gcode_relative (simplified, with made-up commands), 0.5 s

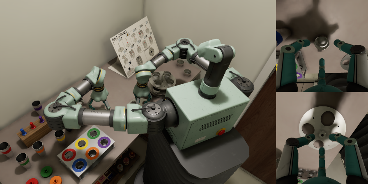R 350 122 58, 0 0 -100, -96 -27 0, 45, tips 0 -30 147, 26 15 146, -26 15 146. L 388 350 75, 0 -1 -100, 82 -57 1, 73, tips 0 45 147, 38 -22 146, -38 -22 147. Base. Camera -360 479 969, 63 -30 -72, -39 -92 4

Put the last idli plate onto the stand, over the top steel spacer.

T1 G91 G1 X0.0 Y-2.8 Z-32.0 A-0.4 B0.4 C0.0 S26.2
T1 M100 (thumb) 0.0 9.4 0.0
T1 M100 (index) -5.8 -3.1 0.0
T1 M100 (middle) 5.8 -3.0 0.0
T2 G91 G1 X0.0 Y0.0 Z0.0 A0.0 B0.0 C0.0 S73.5
